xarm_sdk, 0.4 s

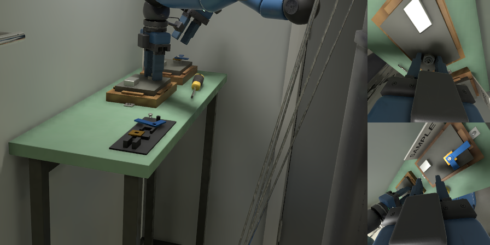R 391 -369 135, 45 16 -88, -59 -68 -43, 35. L 448 -168 56, 0 0 -100, 59 -81 0, 38. Base. Camera 275 1188 376, 5 -95 -32, -99 -8 6
right.set_servo_cartesian([390.8, -369.2, 134.5, -154.0, -12.5, -47.1])
right.set_gripper_position(316)
left.set_servo_cartesian([447.9, -167.8, 55.9, -179.8, -0.2, 35.8])
left.set_gripper_position(343)
base.move(0.0, 0.0, 0.0)

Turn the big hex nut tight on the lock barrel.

right.set_servo_cartesian([390.8, -369.0, 134.8, -154.0, -12.5, -47.1])
left.set_servo_cartesian([447.8, -167.3, 55.8, -180.0, 0.2, 87.3])
left.set_gripper_position(162)
base.move(0.0, 0.1, 0.0)
